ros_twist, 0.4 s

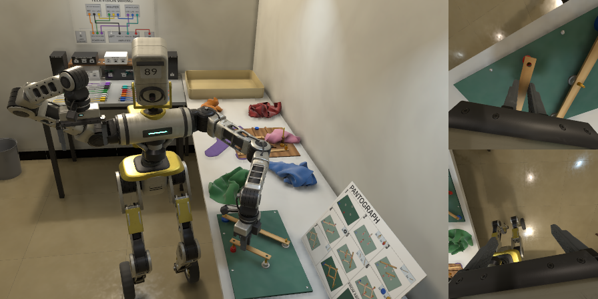R 330 -269 422, 0 0 -100, 0 -100 0, 110. L 563 203 63, 0 0 -100, -62 78 0, 19. Base. Camera 1392 -243 999, -80 33 -51, 36 93 5

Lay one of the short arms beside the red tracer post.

right_twist: {linear: {x: 0.000, y: 0.000, z: 0.000}, angular: {x: 0.00, y: 0.00, z: 0.00}}
right_gripper: {position: 0.110}
left_twist: {linear: {x: 0.000, y: 0.000, z: -0.023}, angular: {x: 0.00, y: 0.00, z: 0.00}}
left_gripper: {position: 0.000}
cmd_vel: {linear: {x: 0.000, y: 0.000}, angular: {z: 0.000}}
